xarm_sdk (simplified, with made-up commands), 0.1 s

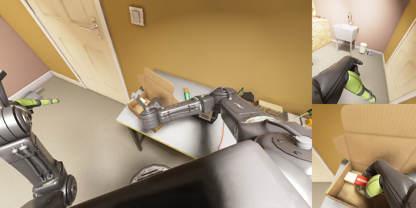R 458 -94 67, 51 29 -81, 48 -88 -1, 16, tips 17 25 124, 15 67 125, 6 45 64, -10 42 58, -22 41 52. L 450 294 278, 71 -18 -68, -25 -97 -1, 72, tips 15 12 123, 16 -105 124, 6 -44 74, -10 -40 66, -21 -39 60. Base. Head -18 55. Camera 91 -22 614, 54 -18 -82, -31 -95 0
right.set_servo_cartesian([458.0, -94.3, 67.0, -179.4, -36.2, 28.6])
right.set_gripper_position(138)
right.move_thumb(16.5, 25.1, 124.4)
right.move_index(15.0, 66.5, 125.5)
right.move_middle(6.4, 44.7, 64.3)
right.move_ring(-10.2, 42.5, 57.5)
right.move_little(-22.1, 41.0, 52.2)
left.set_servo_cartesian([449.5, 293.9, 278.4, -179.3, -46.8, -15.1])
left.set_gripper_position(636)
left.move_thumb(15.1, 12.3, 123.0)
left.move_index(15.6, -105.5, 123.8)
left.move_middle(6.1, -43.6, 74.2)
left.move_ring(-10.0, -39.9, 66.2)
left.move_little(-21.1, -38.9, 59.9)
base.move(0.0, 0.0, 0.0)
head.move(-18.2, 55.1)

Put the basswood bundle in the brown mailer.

right.set_servo_cartesian([458.1, -93.8, 45.1, -179.1, -36.6, 28.0])
right.set_gripper_position(2)
right.move_thumb(16.7, 30.8, 123.2)
right.move_index(15.9, 59.3, 123.8)
right.move_middle(6.4, 44.8, 64.6)
right.move_ring(-10.3, 42.6, 57.5)
right.move_little(-21.1, 41.2, 52.0)
left.set_servo_cartesian([449.4, 293.9, 278.6, -179.2, -46.9, -15.1])
left.set_gripper_position(632)
left.move_thumb(15.0, 11.9, 123.1)
left.move_index(15.5, -105.6, 124.0)
left.move_middle(6.2, -43.4, 74.8)
left.move_ring(-10.0, -39.8, 66.1)
left.move_little(-21.4, -38.6, 60.1)
base.move(-0.1, 0.0, 0.0)
